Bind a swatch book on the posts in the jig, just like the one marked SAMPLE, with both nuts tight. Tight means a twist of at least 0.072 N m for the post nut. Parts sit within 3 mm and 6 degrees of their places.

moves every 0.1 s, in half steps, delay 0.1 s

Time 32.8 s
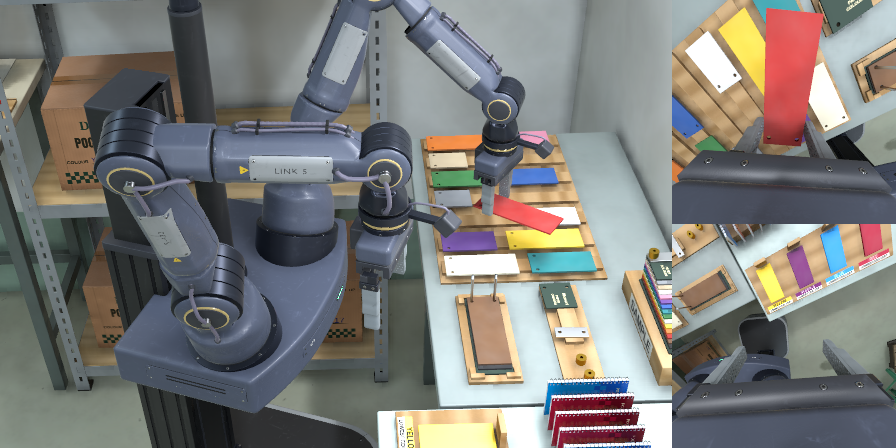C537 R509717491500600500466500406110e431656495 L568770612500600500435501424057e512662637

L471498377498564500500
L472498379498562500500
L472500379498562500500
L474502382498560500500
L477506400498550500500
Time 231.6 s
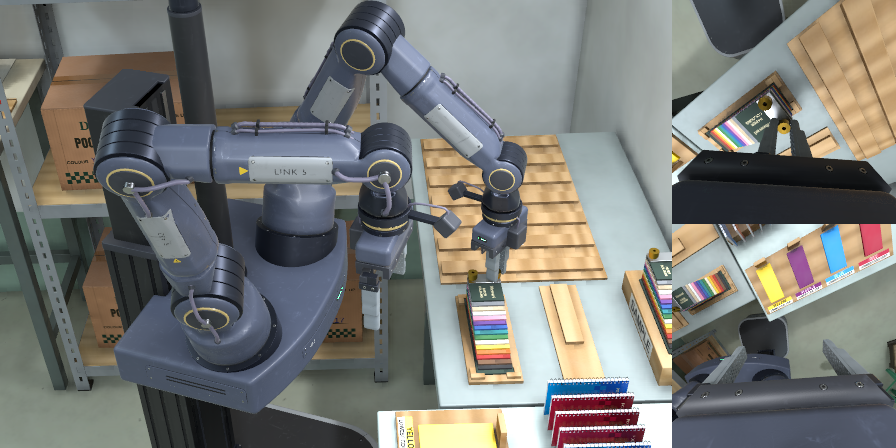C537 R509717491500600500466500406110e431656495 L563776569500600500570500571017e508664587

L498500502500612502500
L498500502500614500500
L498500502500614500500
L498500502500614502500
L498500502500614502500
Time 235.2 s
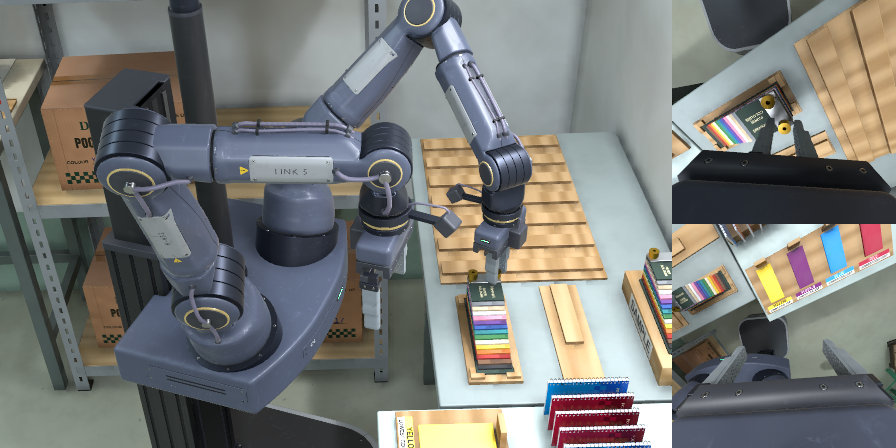C537 R509717491500600500466500406110e431656495 L563776569500600499557500582027e535677631

L498498502500432500500
L498498502500408498500
L498498500500394498500
L498498500500386500500
L500498502500386500500
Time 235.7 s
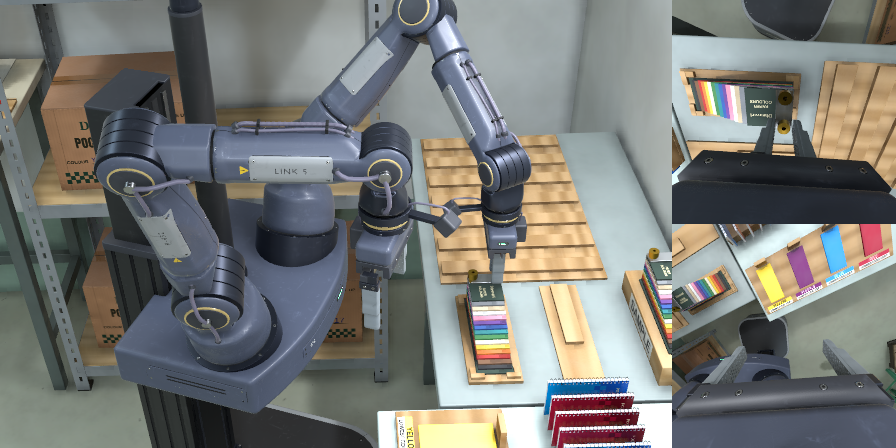C537 R509717491500600500466500406110e431656495 L563776569501600500494500600024e532674627

L500498502500384500500
L498500500500386500500
L498500500500386500500
L498498502500384500500
L498498502500384500500
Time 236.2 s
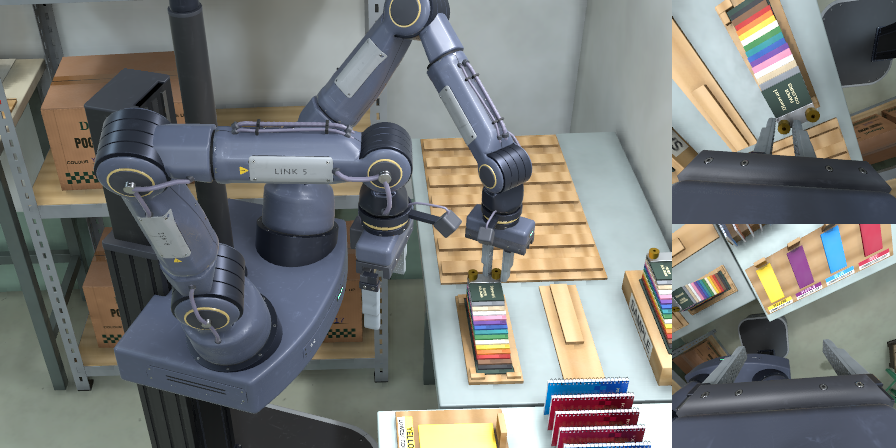C537 R509717491500600500466500406110e431656495 L563776569500600500409500542024e528669621

L498498502500386498500
L500498502500386498500
L498498502500386500500
L498500500500384500500
L498500500500384500500
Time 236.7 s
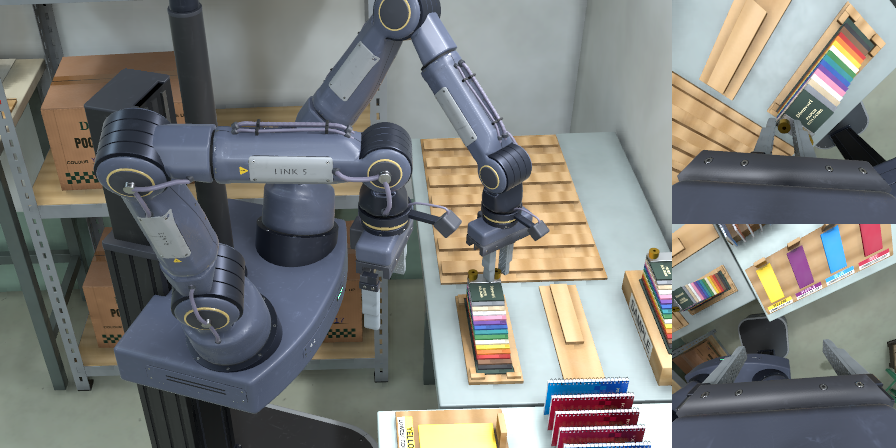C537 R509717491500600500466500406110e431656495 L563776570500600501421501439024e524666614

L500498502500384500500
L500498502500384500500
L498500500500382500500
L498500500500384500500
L498498502500386498500
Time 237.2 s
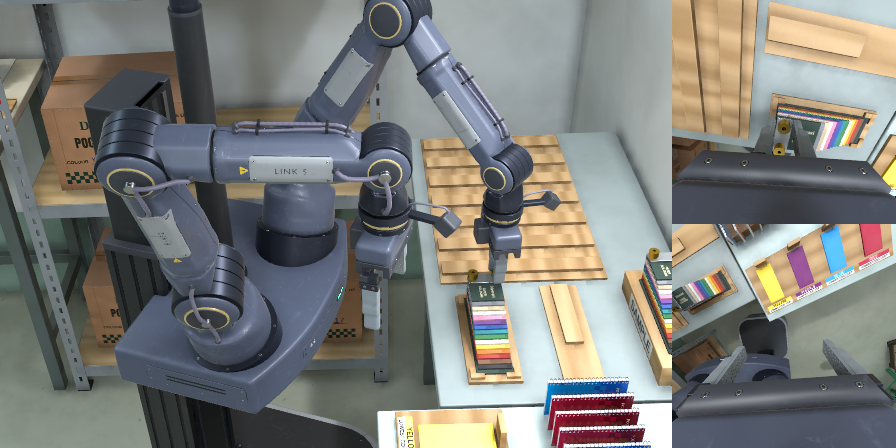C537 R509717491500600500466500406110e431656495 L563776569499600501519501402024e519664606

L498498502500384498500
L498500502498384500500
L498500502498388500500
L498498502500386500500
L500498500500386500500
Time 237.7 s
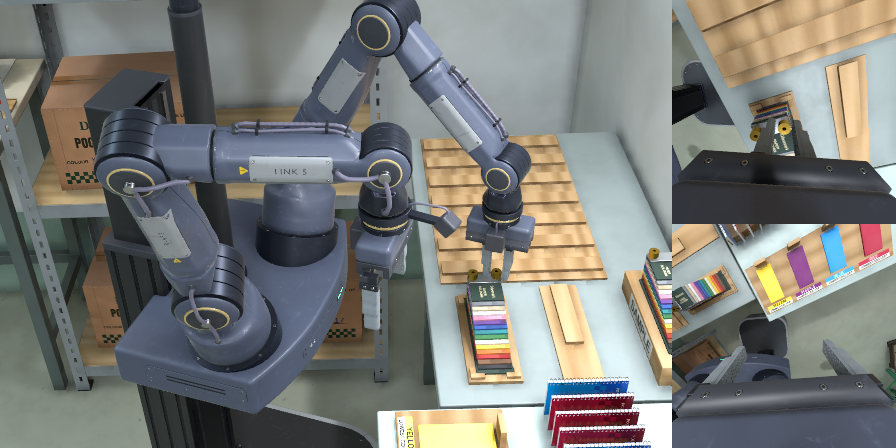C537 R509717491500600500466500406110e431656495 L563776569499600500596500472024e514663597

L500500500500384500500
L500500502500386500500e480504462
L498498502500398500500
L498498502500418500485
L498498500500454500500
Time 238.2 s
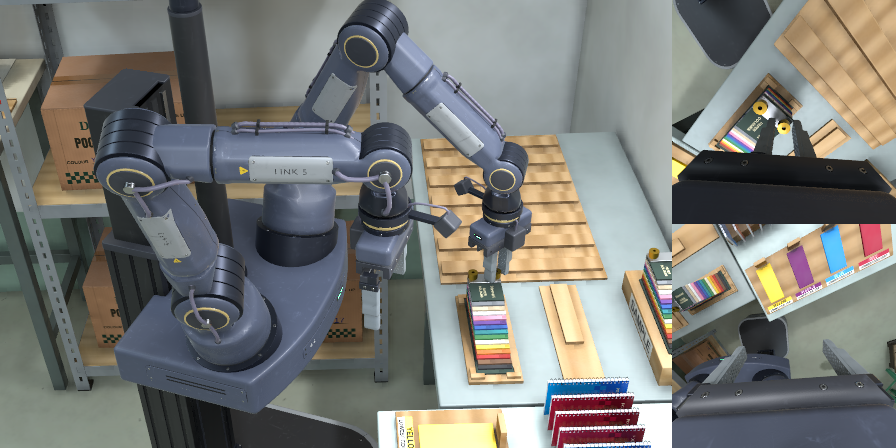C537 R509717491500600500466500406110e431656495 L563776569500600499579501562024e508664587

L500500502500484500500
L500500502
hold
hold
L498500502500506500500
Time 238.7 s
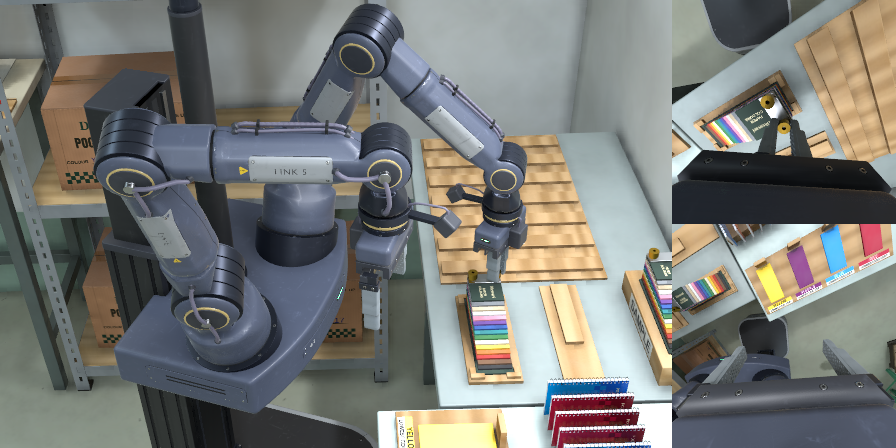C537 R509717491500600500466500406110e431656495 L563776569500600499557501582017e507664584

L498500502500534500500
L498500502500566500500
L498500502500592500500
L498500502500608500500
L498500502500614500500
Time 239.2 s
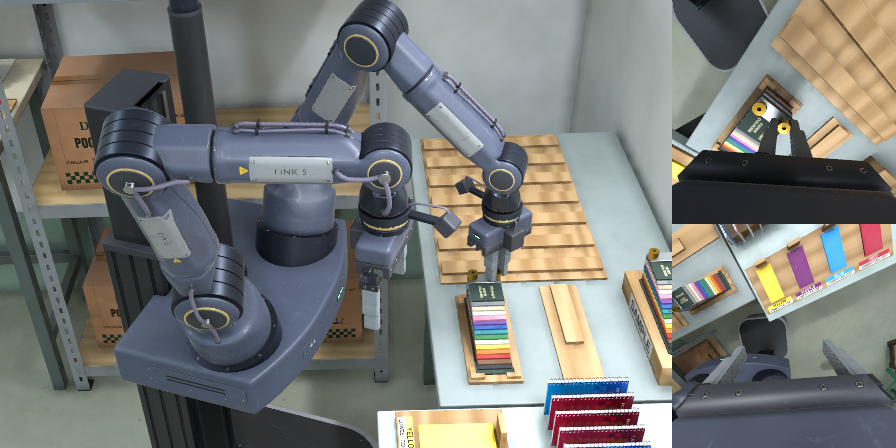C537 R509717491500600500466500406110e431656495 L563776569500600499587500549017e509663589

L498500502500614500500
L498500502500614500500
L498500502500614500500
L498500502500614500500
L500500502500616500500
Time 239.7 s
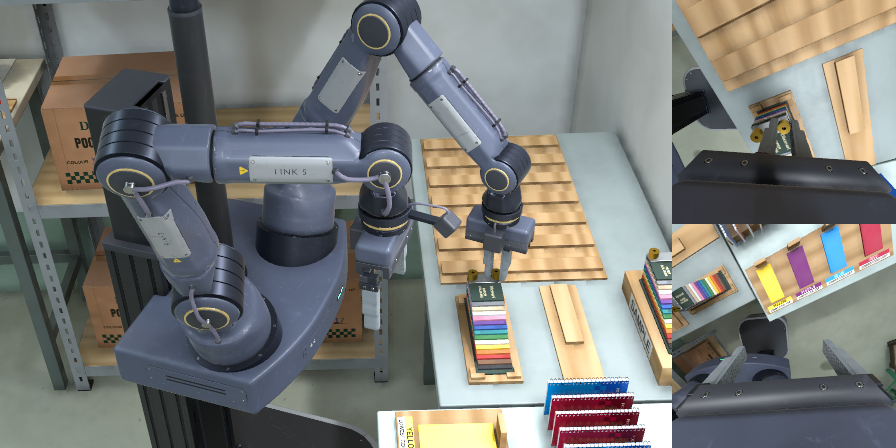C537 R509717491500600500466500406110e431656495 L563776569500600500584500446017e515663599

L500500502500616502500
L500500502500616500500
L498500502500614500500
L498500502500616500500
L500500502502614500500
